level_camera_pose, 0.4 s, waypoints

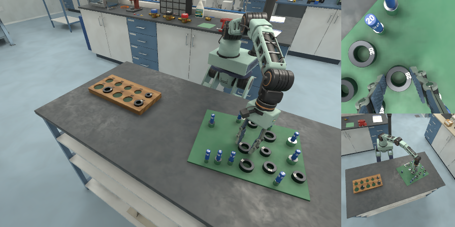R 296 575 479, -12 99 -9, -60 0 80, 49. Base. Camera 617, 0 65 76, 100 1 0
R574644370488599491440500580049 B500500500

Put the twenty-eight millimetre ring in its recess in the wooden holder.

R574643370488599492440500580040
